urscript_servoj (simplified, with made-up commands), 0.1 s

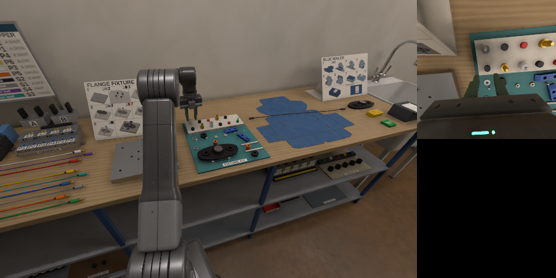R joints 22 58 39 0 83 -12, 675 -322 106, 0 0 -100, -17 -99 0, 32. Torso joints 454. Camera -91 -40 627, 69 -35 -63, -45 -89 0
servoj([0.3867, 1.0123, 0.6832, -0.0027, 1.4464, -0.2138])
rq_move(180)
set_torso([0.454])

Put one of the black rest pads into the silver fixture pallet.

servoj([0.3878, 1.0173, 0.6888, -0.0027, 1.4360, -0.2150])
